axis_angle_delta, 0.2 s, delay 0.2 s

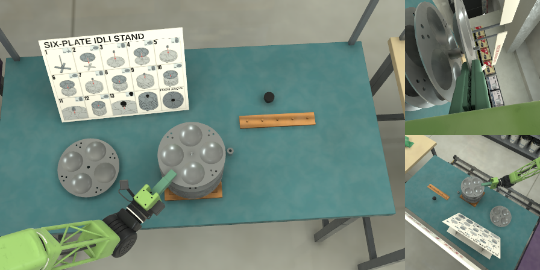R 1238 -58 175, 98 19 3, -3 -1 100, 2. Base. Camera 1049 -409 1497, 22 28 -93, 79 -61 1

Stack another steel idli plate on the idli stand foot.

position: 0.0 0.0 -2.2; rotation: -0.13 0.99 -0.02 1.5; gripper: 0.0
base: 0.0 0.0 0.0
